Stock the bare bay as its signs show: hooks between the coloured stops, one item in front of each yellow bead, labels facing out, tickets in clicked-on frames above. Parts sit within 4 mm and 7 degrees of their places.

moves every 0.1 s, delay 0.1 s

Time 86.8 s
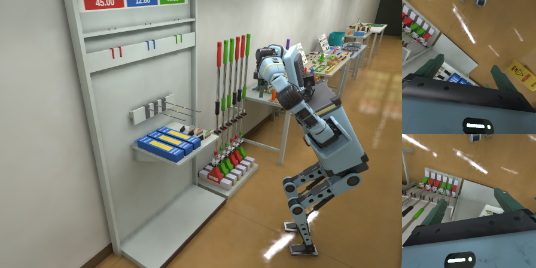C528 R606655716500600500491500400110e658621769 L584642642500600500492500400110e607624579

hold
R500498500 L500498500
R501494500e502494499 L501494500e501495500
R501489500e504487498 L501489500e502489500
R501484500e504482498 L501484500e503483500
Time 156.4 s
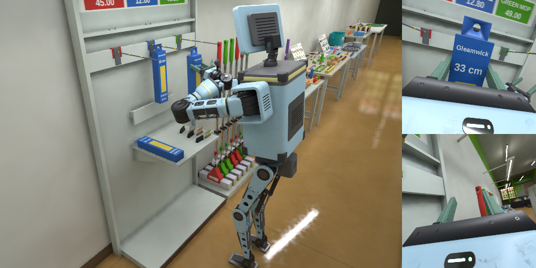C528 R510621753521440577597500474060e574654729 L490604661421471555557501582073e476646587

L487503509
L485502510
L482501512
L480500515
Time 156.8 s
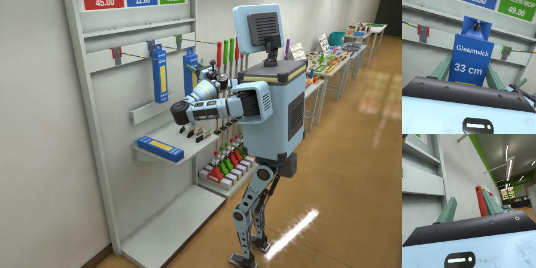C528 R510621753520440577597500474060e574654729 L484606665421471555557501582073e476647585

L477499516e498495498
L476499517e498495498
L475500518500500500500e499497500
L475499518e500497501
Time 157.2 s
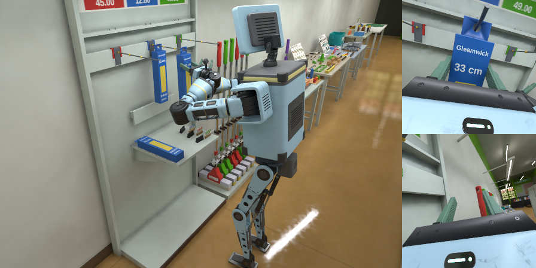C528 R510621753520440577597500474060e574654729 L474606672421471554557501582073e475646583

L475500518
L476499518
L476500517
L478500516
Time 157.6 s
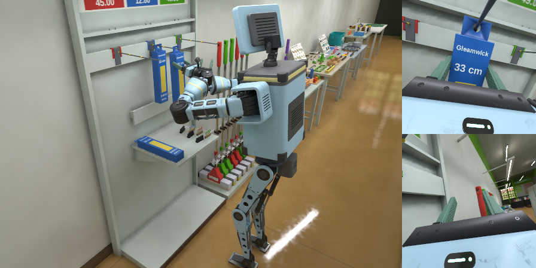C528 R510621753521440577597500474060e574654729 L463606680421471554556501583073e475645584

L482501513
L487502509
L492503506
L495502504
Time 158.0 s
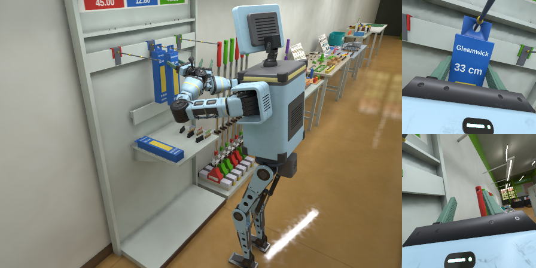C528 R510621753520440577597500474060e574654729 L454606686421471554556501583073e475644586

L497501502
hold
hold
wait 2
L500500500500500500518
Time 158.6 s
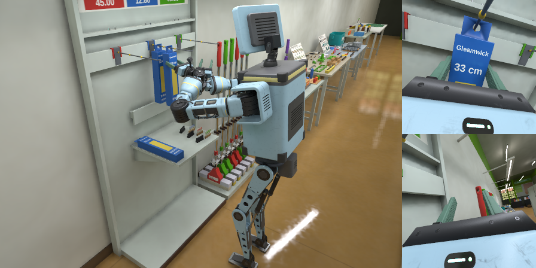C528 R510621753520440577597500474060e574654729 L453607687421472555557501582073e476645587

hold
hold
hold
L503501498
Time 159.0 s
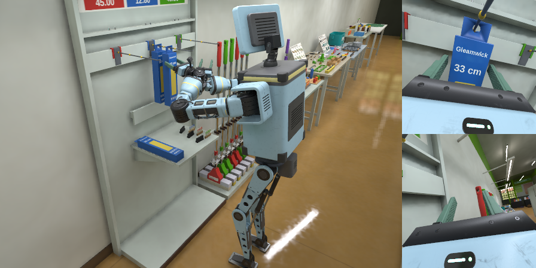C528 R510621753521440577597500474060e574654729 L453607687421472555557501582091e476645587

L508501495
L515502489
L523503483
L526507478500499499500
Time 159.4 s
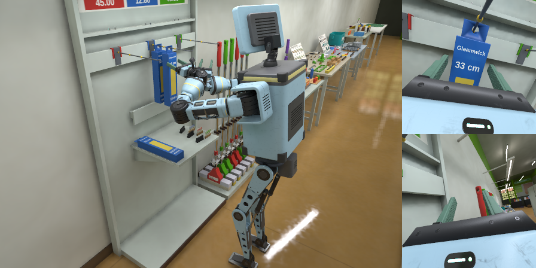C528 R510621753520440577597500474060e574654729 L458607684421472555557501582091e475645585

L522511475499498497500
L511519472498496494500
L497528468497494490500e499508480
L486535465496492487500
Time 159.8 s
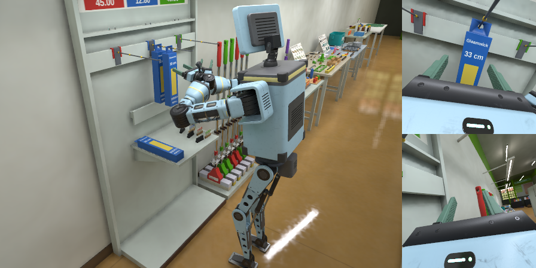C528 R510621753521440577597500474060e574654729 L465614672417478552553499585091e475649581

L481538463495491485500
L480540463494491485500
L481539463495492485500
L481541465495492485497
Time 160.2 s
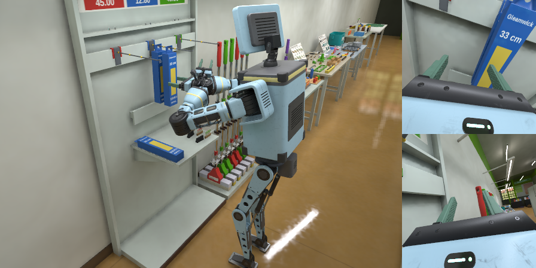C528 R510621753520440577597500474060e574654729 L458631656409501542542496591091e476654569

L481542470494494485500
L479544480493497485497
L478546491493501485500
L477549500493504485497
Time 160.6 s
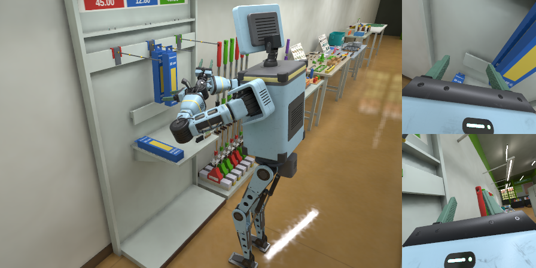C528 R510621753520440577597500474060e574654729 L449649645409525534534496594085e478657556

L477551504493506484500
L478550505493507485500
L478550504492507485500
L478550505492507485500
